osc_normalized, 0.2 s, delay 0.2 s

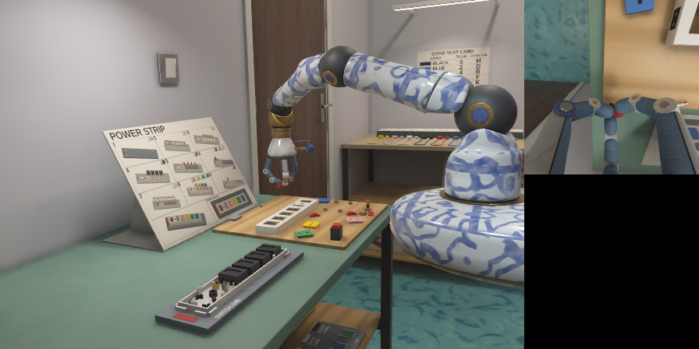R 627 -241 47, 0 0 -100, 45 89 0, 8, tips 0 -6 131, 14 6 132, -14 6 132. Base. Camera 10 1021 348, 47 -86 -19, -88 -47 -4

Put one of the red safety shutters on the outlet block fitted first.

[0.000, 0.000, 0.000, 0.000, 0.000, 0.000, 1.00, 0.000, 0.000, 0.000, 0.000, 0.000, 0.000, 0.000, 0.000, 0.000, 0.000, 0.000, 0.000]
